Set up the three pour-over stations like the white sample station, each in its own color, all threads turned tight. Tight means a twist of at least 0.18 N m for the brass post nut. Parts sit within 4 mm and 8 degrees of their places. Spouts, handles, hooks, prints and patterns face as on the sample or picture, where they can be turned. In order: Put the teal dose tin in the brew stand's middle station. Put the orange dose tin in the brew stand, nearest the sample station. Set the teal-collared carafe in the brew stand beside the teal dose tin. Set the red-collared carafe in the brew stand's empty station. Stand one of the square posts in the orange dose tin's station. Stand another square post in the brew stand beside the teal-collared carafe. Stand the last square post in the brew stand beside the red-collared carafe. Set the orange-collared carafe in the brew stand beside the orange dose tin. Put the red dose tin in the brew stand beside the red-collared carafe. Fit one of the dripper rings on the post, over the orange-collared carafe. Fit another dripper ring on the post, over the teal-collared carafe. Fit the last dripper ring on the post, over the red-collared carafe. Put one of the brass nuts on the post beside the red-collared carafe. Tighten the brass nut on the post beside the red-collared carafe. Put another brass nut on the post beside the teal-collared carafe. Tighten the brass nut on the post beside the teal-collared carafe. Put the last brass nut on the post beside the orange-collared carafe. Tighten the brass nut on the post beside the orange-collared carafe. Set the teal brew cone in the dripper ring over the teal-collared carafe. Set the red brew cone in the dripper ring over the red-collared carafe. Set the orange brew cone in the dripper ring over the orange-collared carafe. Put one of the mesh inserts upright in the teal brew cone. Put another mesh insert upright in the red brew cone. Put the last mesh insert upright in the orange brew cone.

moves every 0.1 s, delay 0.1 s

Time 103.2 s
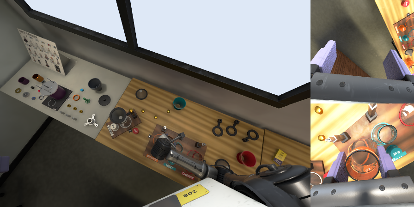C569 R516685263532591527564500423056e576656215 L388585235500600500594500534094e362561161 E480569

R476526511501492500500e477501495
R486537506501493500500e493500502
R494544503500493501500e502501505
R499544501500494501500
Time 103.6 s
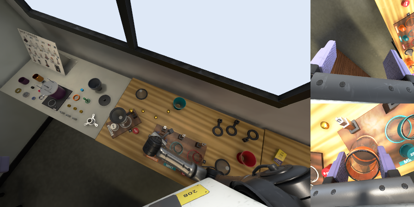C569 R506699268528591531573500432056e565656214 L388585235500600500594500534094e362561161 E480569

R501538500500495500500
R501526499500497500500
R501515499
hold
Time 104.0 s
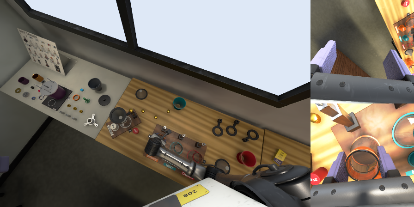C569 R506711268527591532576500436056e566656215 L388585235500600500594500534094e362561161 E480569

hold
R500500500500499500500
hold
hold
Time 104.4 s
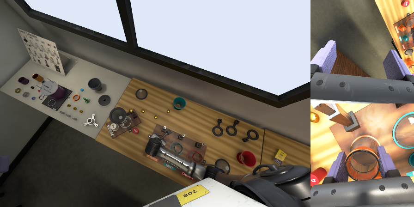C569 R506712267526591532577500436056e566657216 L388585235500600500594500534094e362561161 E480569

R501502500499501500500
R501505499
R500507499
R500509500
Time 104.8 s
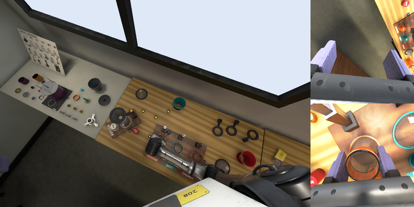C569 R507714267527591531576500436056e566657216 L388585235500600500594500534094e362561161 E480569

R500509500
R500507500
hold
hold
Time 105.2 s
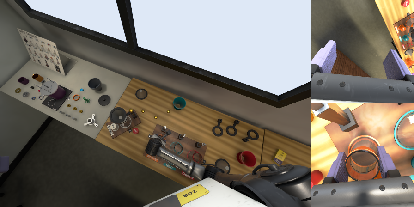C569 R507717267527591531576500436056e565657216 L388585235500600500594500534094e362561161 E480569

R500501501500500501515
hold
hold
hold
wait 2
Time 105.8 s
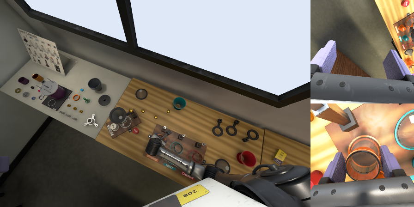C569 R507717267526591531576500436071e565657216 L388585235500600500594500534094e362561161 E480569

hold
hold
R500493500
R500485500
R500474500
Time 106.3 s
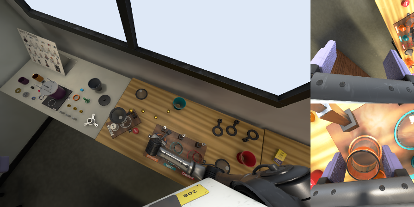C569 R507714267526591532576501436071e566657216 L388585235500600500594500534094e362561161 E480569

R500464499
R500456499
R500452500
R500452501e494499497
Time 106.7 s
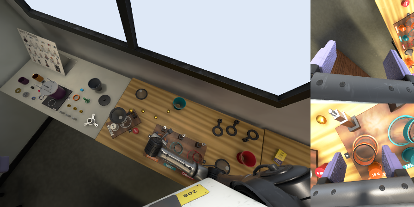C569 R507698267526591532577501436071e567656215 L388585235500600500594500534094e362561161 E480569

R499456501e486498486
R499468500e482497480
R500481499e484497482
R501491500500500499500e491498490
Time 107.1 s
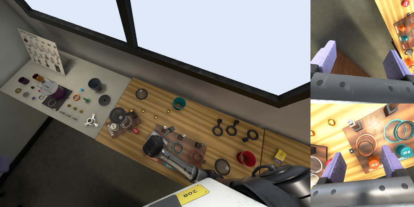C569 R507682267526591531577501436071e561655208 L388585235500600500594500534094e362561161 E480569

Re496499497
hold
hold
R499500500
R495500502500500502500e499501504
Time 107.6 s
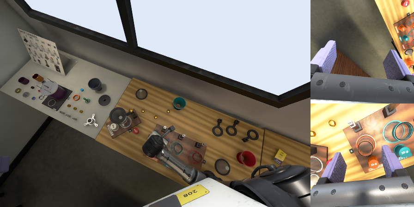C569 R507681267526591531577500436071e560655207 L388585235500600500594500534094e362561161 E480569

R487500504500501505500e497502511
R479500506501503508500e496503518
R471499507500504511500e494504526
R465498508499505513500e492503533
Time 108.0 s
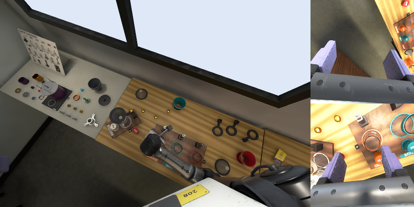C569 R498681269517594531574509433071e559656215 L388585235500600500594500534094e362561161 E480569

R460497509498507514500e490502539
R458497508497508515500e489500544
R458496507495509514500e489498548
R461494507493510513500e488495552
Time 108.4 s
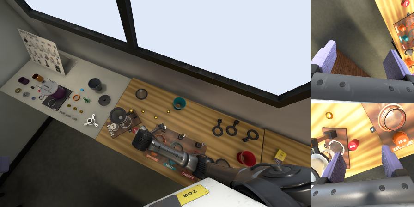C569 R481680273501597526562520424071e554657233 L388585235500600500594500534094e362561161 E480569

R464494507492512511500e488491553
R469494506491513508500e488487553
R475494507491514505500e489484552
R481494508491515503500e490482550
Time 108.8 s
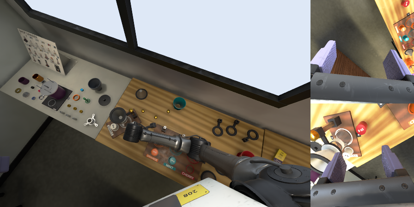C569 R467677276493599515544517412071e548651255 L388585235500600500594500534094e362561161 E480569

R486494509491515501500e491480546
R491494510492515499500e492478542
R495494510493515498500e493479536
R497495510494514497500e494481530
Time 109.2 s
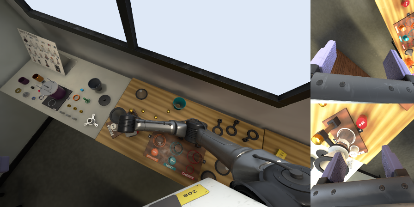C569 R463674280496600505523506403071e545643273 L388585236500600500594500534094e362561161 E480569

R499496509495511497500e495484524
R500496507497508498500e497487518
R500497504498506498500e498491511
R500499502
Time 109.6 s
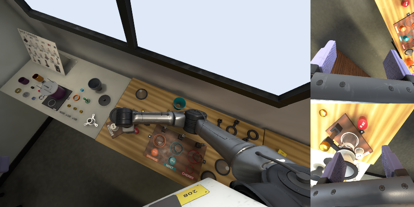C569 R462673283500600500509500400071e543637281 L388585235500600500594500534094e362561161 E480569

hold
hold
hold
hold
R500504500500500501500
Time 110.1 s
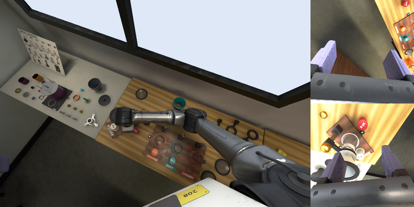C569 R462673283500600500509500400071e543637281 L388585235500600500594500534094e362561161 E480569

R500510500500500502500
R499519500500500503500
R499528500499500505500
R499537499499500507500
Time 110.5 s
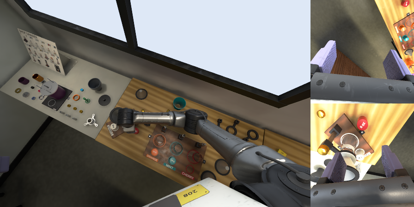C569 R462679283497600500509500400071e544638280 L388585235500600500594500534094e362561161 E480569

R499544500500500508500
R499548500500500509500
R499548500499500509500
R499548500499500509500
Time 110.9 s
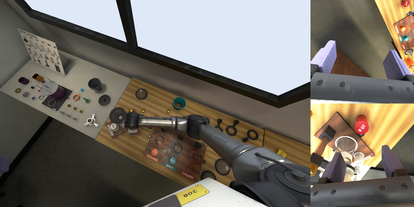C569 R461701283483599498509500400071e549643273 L388585235500600500594500534094e362561161 E480569

R498546500500500508500
R498539499500500506500
R499530500500500504500
R500516500
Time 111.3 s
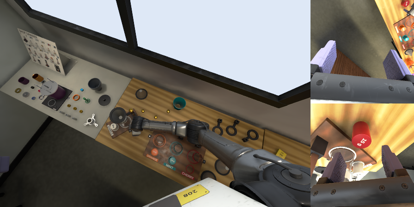C569 R461716283475597498509500400071e549646269 L388585235500600500594500534094e362561161 E480569

R500505500
hold
hold
R498504500500500500489
R496509500
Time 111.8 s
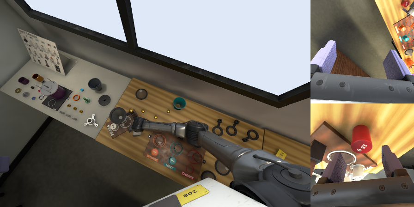C569 R461719283474597498509500400071e547646267 L388585235500600500594500534094e362561161 E480569

R495514500
R495517500
R497518500
R499517499
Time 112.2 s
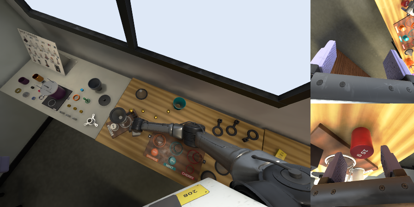C569 R459726283474597498509500400060e542646265 L388585235500600500594500534094e362561161 E480569

R500514500
R500509500
R500504500
hold
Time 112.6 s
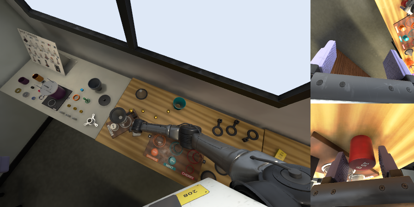C569 R458731283474597498509500400060e539646264 L388585235500600500594500534094e362561161 E480569

hold
R500500500500501500460
R500500500500501500460
R500500500499500500460
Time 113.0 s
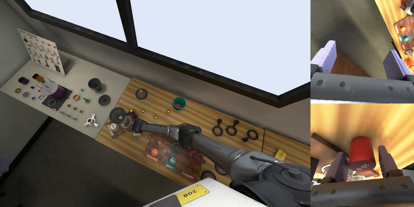C569 R459731283474597498509500400060e539646264 L388585235500600500594500534094e362561161 E480569

hold
R500500501500500500460
R500500500501500500460
R500500500500500500490
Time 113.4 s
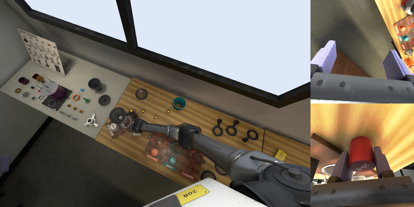C569 R459731283474597498509500400044e539646264 L388585235500600500594500534094e362561161 E480569

R500500500500500500490
R500500500500500500490
hold
hold
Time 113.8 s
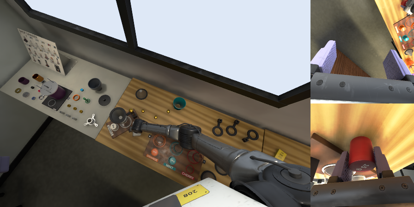C569 R459731283474597498509500400044e539646264 L388585235500600500594500534094e362561161 E480569

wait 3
R500494500500502500500
R500487500500504500500
R500476501500508500500
R500465501500513500500
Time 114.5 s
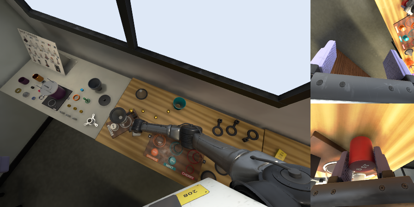C569 R459727283474597499504500400044e543647264 L388585235500600500594500534094e362561161 E480569

R500456501500516500500e519502505
R500451500500518500500
R502451500500519500500
R505456498500519499500
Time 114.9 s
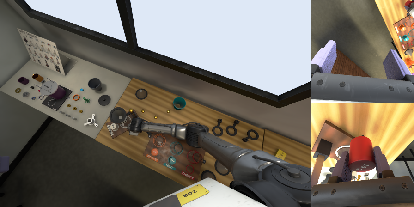C569 R459708283474596505480500402044e550648265 L388585236500600500594500534094e362561161 E480569

R509465495500519499500
R513473492500520500500
R518481489500520500500
R522488486500519500500
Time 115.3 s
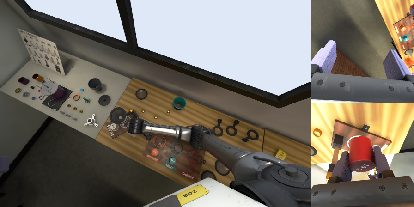C569 R463694281477597512456500410044e554650262 L388585235500600500594500534094e362561161 E480569

R526496484500519500500
R529501482500519500500
R530504480500519500500
R530504480500519499500
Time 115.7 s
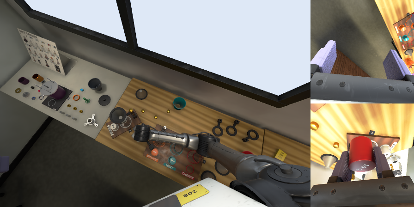C569 R475692273481596518430500429044e565654249 L388585235500600500594500534094e362561161 E480569

R530505480500519499500
R530504481500519500500e523503474
R531505481500519500500e524501474
R531504481500519500500
